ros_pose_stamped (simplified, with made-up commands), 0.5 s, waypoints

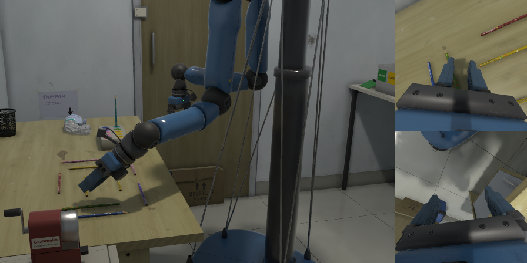R 363 -139 41, 0 0 -100, 32 95 0, 94. L 358 611 53, 68 31 -66, 10 -94 -34, 30. Base. Camera -309 1665 576, 30 -91 -28, -95 -31 1
right_pose: {position: {x: 0.3627, y: -0.1390, z: 0.0409}, orientation: {x: 0.160, y: 0.987, z: 0.000, w: 0.001}}
right_gripper: {position: 0.0940}
left_pose: {position: {x: 0.3583, y: 0.6111, z: 0.0530}, orientation: {x: -0.911, y: 0.020, z: -0.371, w: 0.179}}
left_gripper: {position: 0.0303}
base: {forward: 0.0000, left: 0.0000, turn_left: 0.000}

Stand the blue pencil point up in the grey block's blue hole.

right_pose: {position: {x: 0.3628, y: -0.1390, z: 0.0409}, orientation: {x: 0.160, y: 0.987, z: -0.001, w: 0.001}}
left_pose: {position: {x: 0.3032, y: 0.6835, z: 0.0450}, orientation: {x: -0.916, y: -0.266, z: -0.290, w: 0.086}}
base: {forward: 0.0001, left: 0.0000, turn_left: 0.000}
